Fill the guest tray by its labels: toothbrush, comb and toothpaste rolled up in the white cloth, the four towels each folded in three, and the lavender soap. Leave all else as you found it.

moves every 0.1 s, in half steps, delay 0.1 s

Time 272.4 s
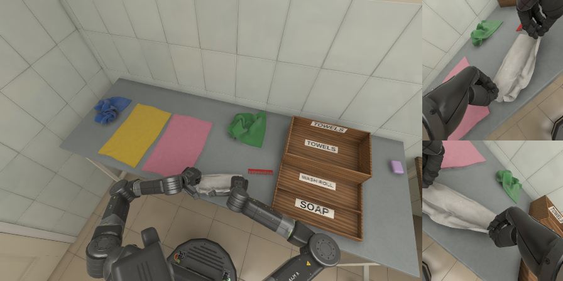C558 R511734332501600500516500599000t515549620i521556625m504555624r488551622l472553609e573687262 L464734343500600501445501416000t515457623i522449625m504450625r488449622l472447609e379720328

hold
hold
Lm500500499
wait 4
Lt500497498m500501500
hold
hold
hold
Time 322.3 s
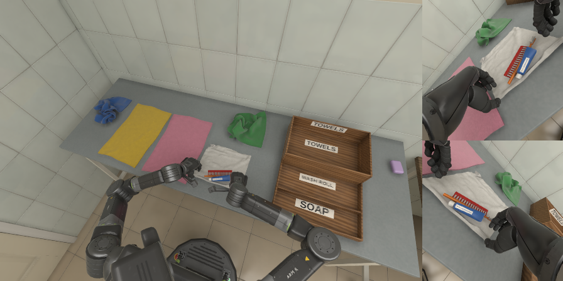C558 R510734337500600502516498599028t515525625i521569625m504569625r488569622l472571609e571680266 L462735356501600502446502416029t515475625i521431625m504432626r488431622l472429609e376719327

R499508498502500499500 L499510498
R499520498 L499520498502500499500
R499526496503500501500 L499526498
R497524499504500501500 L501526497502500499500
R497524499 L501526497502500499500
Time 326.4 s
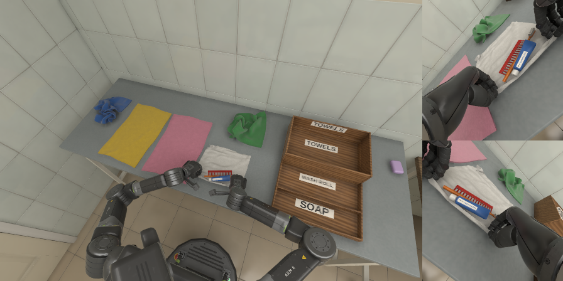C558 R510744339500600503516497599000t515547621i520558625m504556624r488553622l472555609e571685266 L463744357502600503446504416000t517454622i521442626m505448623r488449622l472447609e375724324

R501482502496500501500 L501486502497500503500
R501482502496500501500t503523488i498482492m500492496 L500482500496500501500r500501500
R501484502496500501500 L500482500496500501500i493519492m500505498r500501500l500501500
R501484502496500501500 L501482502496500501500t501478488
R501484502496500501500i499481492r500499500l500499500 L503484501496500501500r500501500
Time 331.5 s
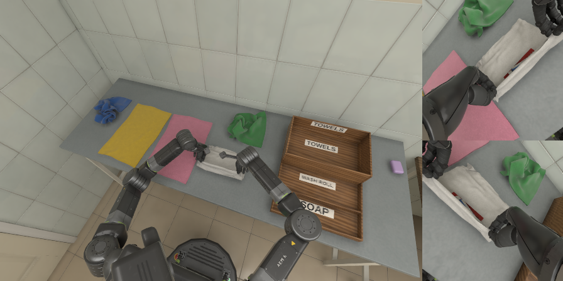C558 R516732354486592463513538591000t515547621i518559626m504556625r488551622l472553609e560677280 L469733372485592463449461423000t516451621i517439627m504450623r488452622l472449609e398708337

R509506522489500505500 L509506522489500504500
R507508521490500503500 L508508520491500505500
R505512517490500503500 L505512517491500505500
R506516513490500503500 L504516513492500502500
R506518513492500502500 L505516511492500502500
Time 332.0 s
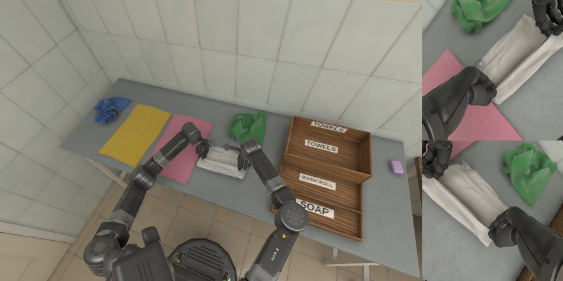C558 R518735360483587454511548587000t515547621i518559626m504556625r488551622l472553609e553679286 L471736378482587454450452428000t516451621i517439627m504450623r488452622l472449609e406704338

R504518511492500502500 L504516511492500502500
R504516511492500502500 L504516511492500502500
R503514510494500502500 L503514510493500504500
R501508504496500501500
L500500500
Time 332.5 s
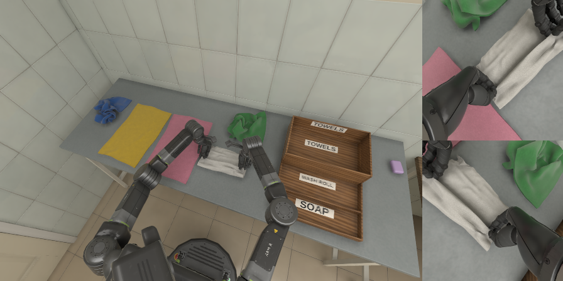C558 R519740363481583448510554583000t515547621i518559626m504556625r488551622l472553609e546682291 L472740381479583448452445432000t516451621i517439627m504450623r488452622l472449609e413701338

hold
hold
hold
hold
R502498499t503520490i502482493m500493497r500501500l500501500 L500498500t503482490i503522491m500504498r500498500l500499500
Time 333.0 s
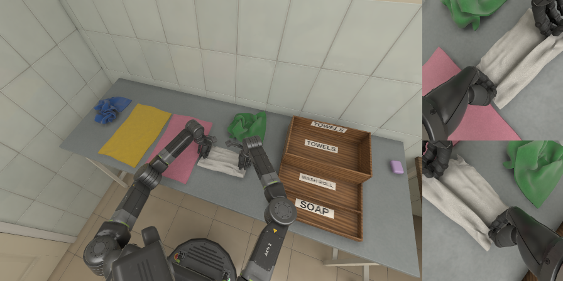C558 R520740363481583448510555583000t515547621i518559626m504556625r488551622l472553609e545683291 L472740381479583448452445432000t516451621i517439627m504450623r488452622l472449609e413701338

R503496501t502508497i502489496m500497499r499504500l500504500 Lt501493497i503517494m500500499r500496500l500496500
R501488502506500500500t500489502i502502499m500506500r500511500l500509500 L501490502505500496500t499512503i503502498m500490502r499486501l500490500
R501480502512498498500t499488503i500500499m500503500r500507500l500505500 L501482504513502494500i501504498m500493502r500492500l501494500
R503476501515498495500t499481503i500506499m500509500r500508500l499509500e521484487 L499478504515502493500t496520503i501498498m500487502r500493499l500492500
R503478501515498495500t499490502i500503500m500503500r500503500l500504500e519482488 L499476503514502491500t498510502i501498500m500496501r500498499l500496500
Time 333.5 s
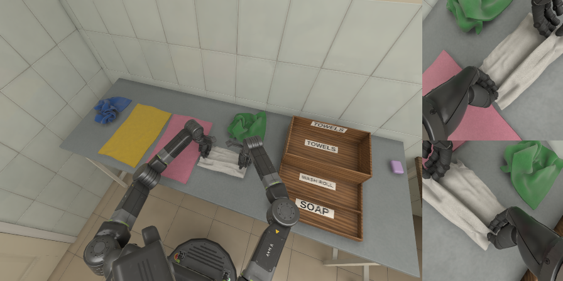C558 R520738364482586452510550586006t515538623i521559625m504559625r488560622l472560609e547682290 L473738382481586453450451429003t516460623i520443625m504443625r487441622l473442609e412701338

R503478503515498495500t500490501i500507501m500507501r500508500l500508500 L499478503514504491500t499510501i501493500m500493500r500493500l500491500
R503480503516494497500t500490500i500510500m500510500r500510500l500510500 L499480504515506493500t500510500i500489500m500491500r500490500l500489500
R504484507518486498500t500491500i500510500m500510500r500510500l501510500 L502486508512514492500t500511500i500488501m500489500r500490500l500488500
R505490511518478498500r500507500l501508500 L505490511511522488500r500491500l500491500e486496502
R507496515516472499500t500497500 L506496513513528488500i500496500
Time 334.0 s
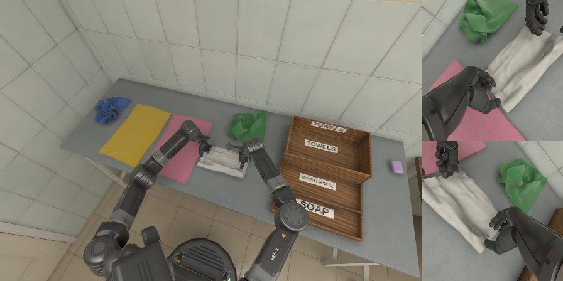C558 R522734367488593465504536593034t515522624i521572625m504572625r488572622l472573610e553679286 L473734385485593465441463428033t515477624i521429625m504429625r487431621l473427610e407703338

R505498515517470501500 L505496515513528488500
R506498513517470501500 L504496513513528488500m500499500
R508496512517472501500 L504496513513530488500
R508496512519472500500 L506496513513530488500
R506496513519472500500 L504496513513528488500
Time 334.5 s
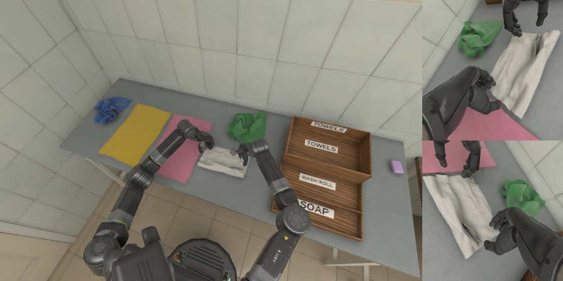C558 R524734371495597477478521595038t515520624i521573625m504573625r488574622l473576610e555681284 L475734390488597480420479444039t514480624i521427625m504427626r487426621l473424610e404703338

R506496513517472501500 L504496513513528488500
R506496513517472501500 L504498513513528488500
R508498512519472500500 L504498513512528486500
R508498512519472500500 L504496513513528488500
R508496512517470501500 L504496513513528488500
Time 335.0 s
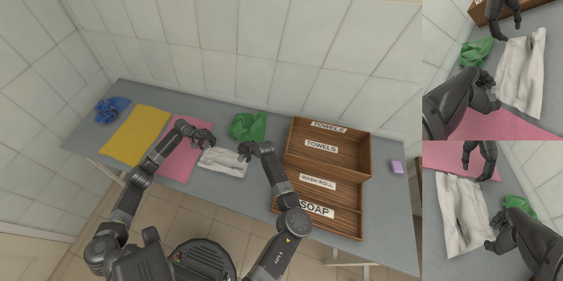C558 R526733376499600495451504587038t515520624i521573625m504573625r488574622l473576610e556686283 L477734395497600495405496468039t514480624i521427625m504426626r487426621l473424610e403704338

R505496511515472502500 L506496513511528488500
R502496508511484501500 L502498508506518494500
L501496502503506497500
hold
R499498496
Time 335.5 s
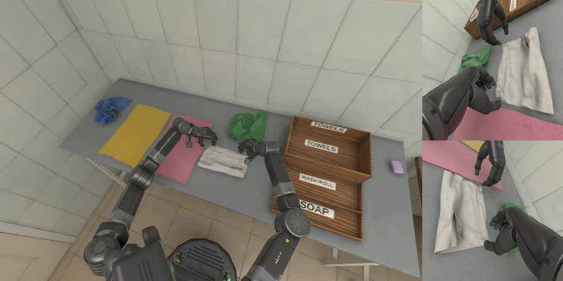C558 R527733379498600502440497580038t515520624i521573625m504573625r488574622l473576610e555689283 L478733397502600501402503481039t514480624i521427625m504426626r487426621l473424610e403704338

hold
hold
R496514501 L504514501
R495532504 L511532501
R493540504e487514510 L515542502
R495536506 L515538502
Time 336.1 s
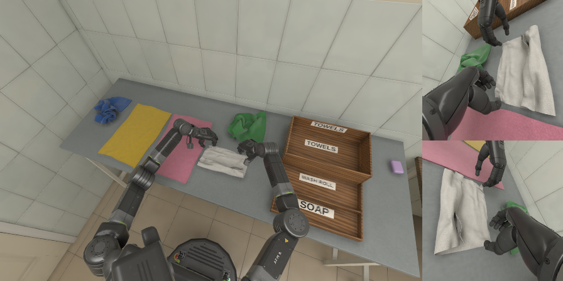C558 R526737379498600502440497580038t515520624i521573625m504573625r488574622l473576610e554690283 L479737398502600501402503480039t514480624i521427625m504426626r487426621l473424610e405705338

R496524501 L508524500
R497514499 L502512499
R499504498 L499506498
R499506498 L499508496
R499506498 L499508498
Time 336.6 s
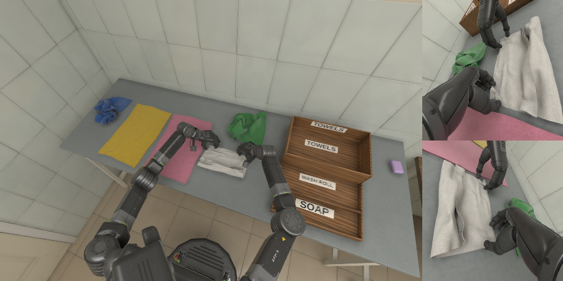C558 R526743380498600502440497580038t515520624i521573625m504573625r488574622l473576610e553693284 L481744398502600501402503481039t514480624i521427625m504426626r487426621l473424610e407707337

R499506498 L499510498
R499506498 Lt501499500
hold
hold
R499506498t501500500
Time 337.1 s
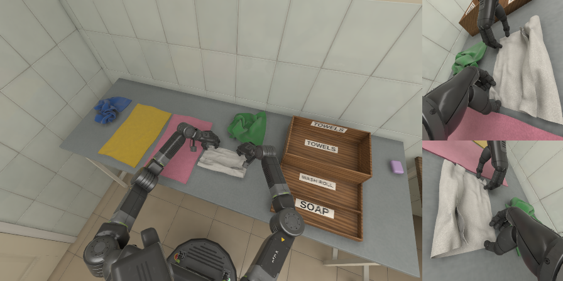C558 R526744380498600502440497580038t514520624i521573625m504573625r488574622l473576610e552693285 L481744398502600501402502480039t514480624i521427625m504426626r487426621l473424610e408707337

hold
Lt502499500
Rt501504500i500499500r500496500l500496500 Lt501496500i500501500m500502500r500504500l500504500
R497506499t502513498i499494500m500497500r500495500l500495500 L501510496t501487498i500506499m500504499r500505500l500506500
R496506499t503525494i499489498m500494499 Lt502476494i499511498m500507498r500505500
R495504497t503532489i499484496m500491498r500497500l500496500 L503508495t504466489i499516496m500509497r500503500l500503500
R497502497500500500500t503526490i500485495m500490497r500496500l500496500 L505506494t504472489i499514496m500509497r500504500l500503500
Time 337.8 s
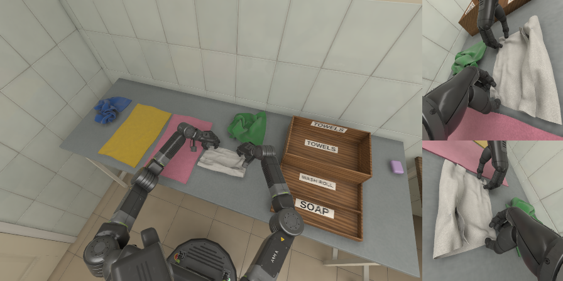C558 R525744380498600502440497580015t516537621i520565624m504569624r488569622l473571610e552693285 L481744398502600501402502480018t515466621i521435624m504432624r488431621l473430610e408707336

R497500497t501512496i500491498m500493499r500494500l500494500 Lt502486495i500510498m500507499r500505500l500505500
Rt500505499m500495500r500494500l500495500 L500502494m500505500r500506500l500506500
R495498497t500503500i500493499r500495500l500495500 L500502494t500495500r500505500l500505500
Rt499499501i500494499r500495500l500495500 Lt499500501i500505499m500502501r500505500l500505500
Rt499496503i500496500m500500501 Lt499504502i500503500m500500501r500504500l500504500
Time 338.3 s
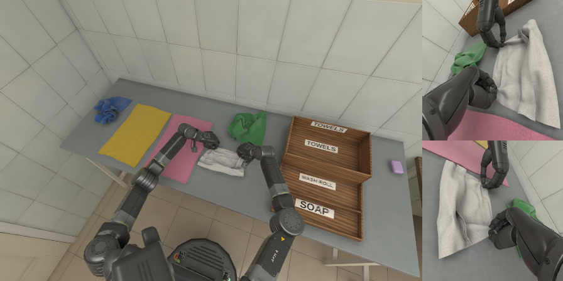C558 R525744380498600502440497580000t517548618i521561624m504560623r488562622l472565610e552693284 L482744397503600501402503480000t517452618i521440623m504441623r488438621l473436610e408708336

R497500499t499494503i500498500 L499504496t499505502
Rt499493503i500500501m500501501r500500499l500500499 Lt499507503i500501501m500498501r500500501l500500499
Rt499490503i500503501m500502501r500503500l500503500 Lt499510504i500497502m500497502r500497500l500497500
Rt499491503m500501502l500503500 Lt499510504
Rt500492502i500503501m500501501 Lt500504502m500500501r500502500l500502500
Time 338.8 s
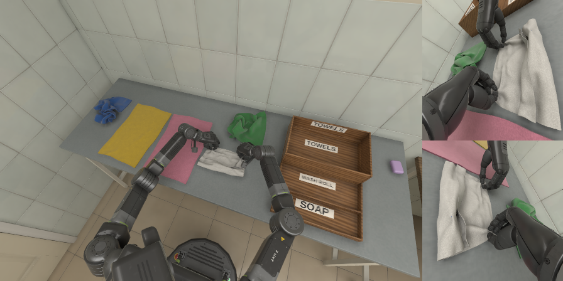C558 R524744380498600502440497580006t515539622i521559624m504561624r488561621l472563609e552693285 L483744397503600501402503480006t516461622i520442624m504439625r488440622l472438609e408708336

Rt500497502i500500501m500499501r500497500l500496500 Lt500495499i500501499m500502499r500504500l500504500
Rt500501501i500497500m500495500r500495500l500494500 Lt502484494i500507497m500506498l500505500
Ri500496500r500495500 Lt503474488i500513495m501508497r500503500
Rt500503501i500495500m500495500r500495500l500494500 Lt503477488i500512495m501507497
Ri500496500m500495500r500495500l500494500
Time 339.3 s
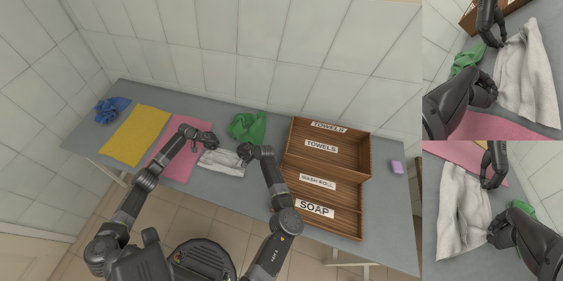C558 R524744380498600502440497580006t515537624i521559625m504558625r488557622l472558609e552693285 L482744397503600501402503480000t516456621i521443623m504444623r488443622l472442609e408708336

Rt500503500i500495500m500495500r500495500l501494500 Lt503479489i499513495m500503499l500501500
Rt500505500i500495500m500495500r500494500l501494500 Lt503479489r500501500
Rt500505500i500495500m500495500r500494500 Li498514495m500504499
Rt500504500i500494499m500494499 Lt503478489r500502500l500501500
Rt500503499m500496499 Li499515495
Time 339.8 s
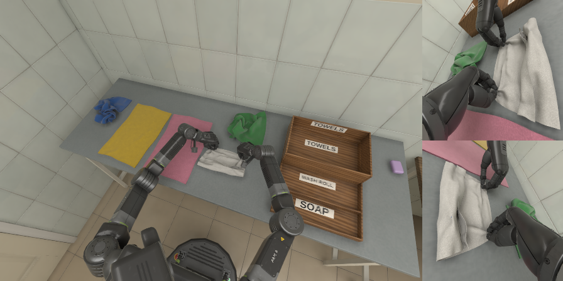C558 R524744380498600502440497580000t515540625i521554626m504552626r487549622l472550610e552693285 L482744397503600501402503480000t515454621i521443624m504446623r487445622l472443609e408708336

Rt501516494i499490496m500495497 Lm500504498l500501500
Rt503529487i498484493m501492495 Li500516494m500505498l500501500
Rt505538481i498480491m501489494 Lt504477488r500501500l500502500
hold
Ri501478490 Li498516494
Lm501505498r500501500
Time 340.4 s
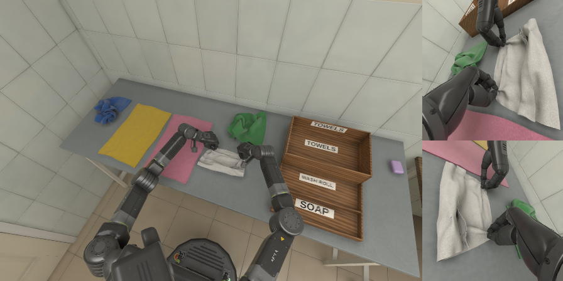C558 R524744380498600502440497580000t515543625i521553626m503550626r488547622l473549610e552693285 L483744397503600501402503480000t515453621i522443624m504447623r487447622l472446609e408708336

hold
Lt504477487m500506497l500501500
Li497516493r500501500
hold
Rt504528484
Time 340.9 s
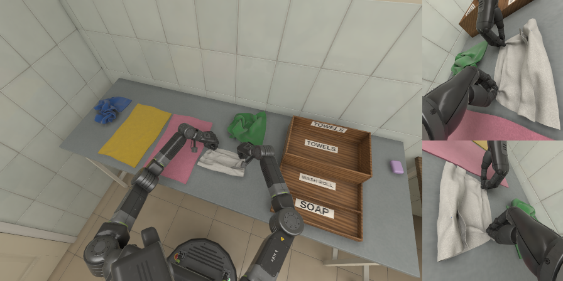C558 R524744380498600502440497580000t515548623i523552626m503550626r488547622l473549610e552693285 L483744397503600501402503480000t515454621i521443625m504447623r487448622l472447609e408708336

Li500517493m501505498
hold
R502496493502500499500 L496496495503500501500
R501482489505500496500 L493484490506500498500t504476487
R501472489510500497500 L492472488510500497500m501506497
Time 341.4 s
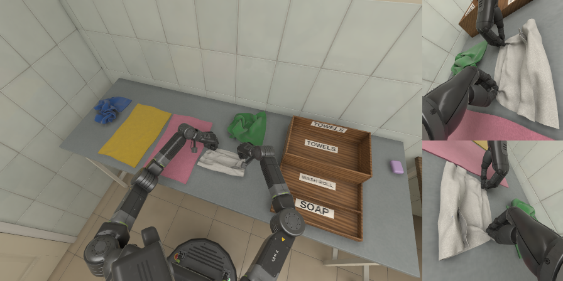C558 R525744380499600503440497580000t515549623i523552626m503550626r488547622l473549610e553693284 L482744397503600502402503481000t516453621i523444625m504447624r487449622l472447609e407708336

R498464488511500496500 L490466488510500497500
R497468484510500497500 L491468486510500497500
R495472485509500495500 L493474483509500495500
R495476483511500495500 L495476483511500495500
R492476481511500496500e524488478 L493476483511500496500
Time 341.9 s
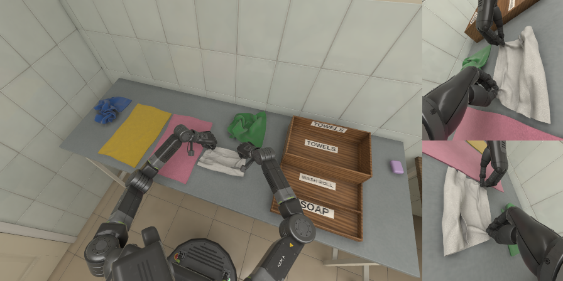C558 R524735377503599514440491579000t515549623i523552626m503550626r488547622l473549610e561690278 L480736394507599513402509481000t516453621i524444625m505447624r487449622l472447609e398711335

R492476481511500496500 L492476481511500496500e470504499
R492476481511500496500 L492476481511500495500
R492478480513500496500 L492478480513500494500
R490484476513500496500 L490484476513500494500
R490486474513500494500 L490488474513500496500
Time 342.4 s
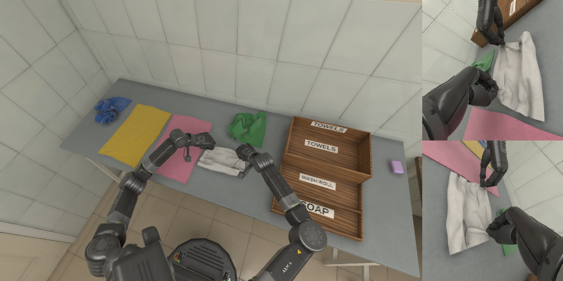C558 R522730372507597525439484578000t515549623i523552626m503550626r488547622l473549610e567688271 L479731389511596524403516482000t516453621i524444625m505447624r487449622l472447609e390714334

R489488472515500493500 L490486474515502495500
R490488474515500495500 L490488474515500493500
R490488474515500495500 L490488474515500493500
R487490471515500493500 L489492470515500495500
R485496465517498493500 L485496467515500495500
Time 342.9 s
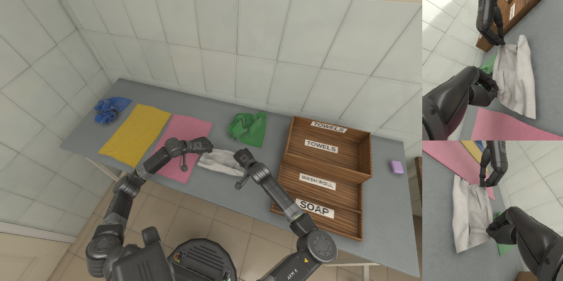C558 R520727366512592538438477575000t515549623i523552626m503551626r488547622l473549610e572689264 L476728383516591537404523485000t516453621i524444625m505447624r487449622l472447609e382718330

R487500464517498493500 L485498465517500493500
R487498464517500493500e512514471 L485498465517500493500
R488498474511500496500e507508481 L490498474511500495500
R495498489 L496498489506500498500
hold
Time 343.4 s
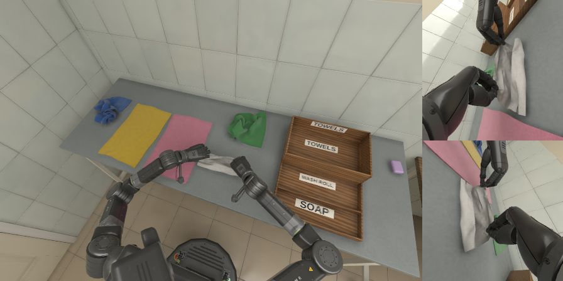C558 R517727359516586549437471572000t515549623i523552626m503551626r488547622l473549610e574692257 L474727376520586547405529488000t516453621i524444625m505447624r487449622l472447609e375722325

hold
hold
hold
hold
hold
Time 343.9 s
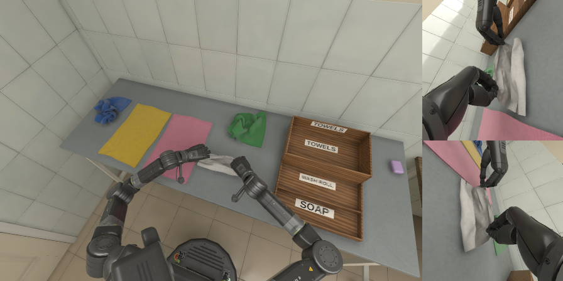C558 R517727359516586548437471572000t515549623i523552626m503551626r488547622l473549610e574692258 L474727376520586547405529488000t516453621i524444625m505447624r487449622l472447609e375722325

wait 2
R496502489505500496500 L495502489506500498500
R492506480511500495500 L492506480509500495500
R490508476513500496500 L490508476511500495500
R491506478511500496500 L490506476511500496500
R491506478511500496500 L491508478511500496500
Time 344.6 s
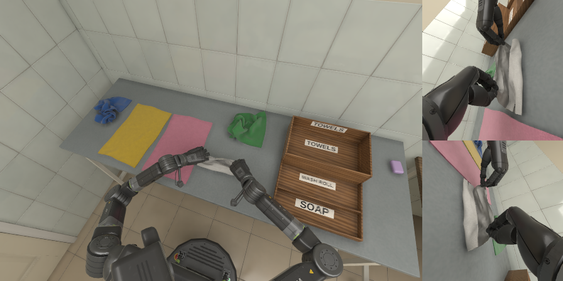C558 R516728356518582554436468570000t515550622i523552626m503551626r488547622l473549610e575695255 L473728373522583552406532490000t516453621i524444625m505447624r487449622l472447609e372725322

R492508480511500495500 L491508478511500496500
R492510480511500495500 L492510480511500496500
R492512481510500497500 L494512481509500495500
R493514483508500498500 L495516483507500496500
R493516485508500498500 L493516485508500498500
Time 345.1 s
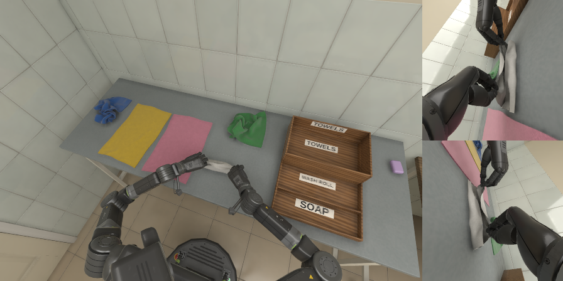C558 R514731352521576561435464567000t515550622i523552626m503551626r488547622l473549610e575702250 L471731368525576560407536493000t516453621i524444625m505447624r487449622l472447609e367729316

R495516485507500496500 L493514485508500498500r500501500
R493514483508500498500 L493514485508500498500
R493516485506500498500 L493516485506500498500
R496520487506500498500 L494520487504500499500
R496522489 L496522489504500499500
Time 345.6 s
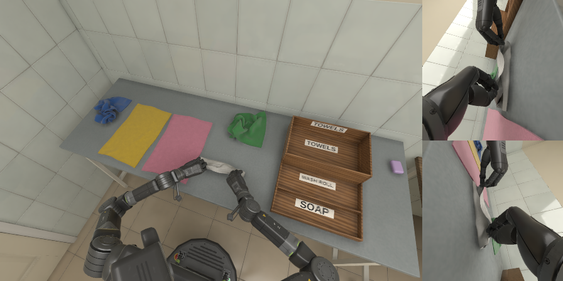C558 R513736348522572566434461564000t515550622i523552626m503551626r488547622l473549610e574709245 L469736364527571565408538496000t516453621i524444625m505447624r487450622l472447609e364733309

R497522490503500497500e498514492 L497522490506500498500
R496512495e499508496 L498512492
Re499502498
hold
R499500498
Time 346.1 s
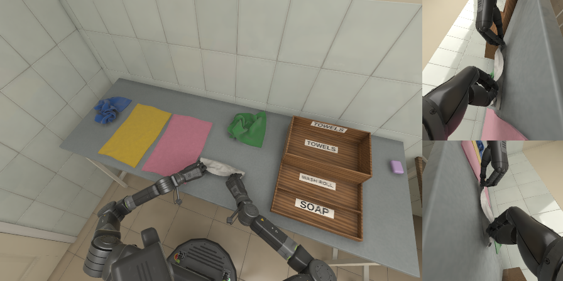C558 R512739347523570568433461563000t515550622i523552626m503551627r488547622l473549610e574711243 L469740363527569567408539497000t516453621i524443625m505447624r487450622l472447609e363735306

hold
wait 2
R499502498 L500504500
R499508498 L498510501
R500510500 L498512501
R500510500 L497510499
